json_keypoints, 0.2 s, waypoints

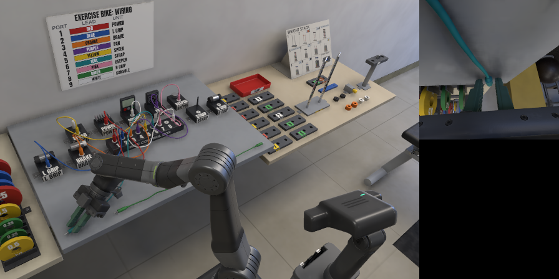R 440 389 16, -15 75 -65, -98 -20 0, 19. Base. Camera -215 483 974, 54 -50 -68, -60 -79 12
{"arm": {"points": [457.9, 299.0, 94.0, 459.2, 392.8, 16.6, 420.6, 384.9, 16.4]}, "base": [0.0, 0.0, 0.000]}

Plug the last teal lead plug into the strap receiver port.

{"arm": {"points": [457.8, 298.9, 94.2, 449.8, 390.8, 16.8, 429.8, 386.7, 16.7]}, "base": [-0.1, 0.0, 0.000]}
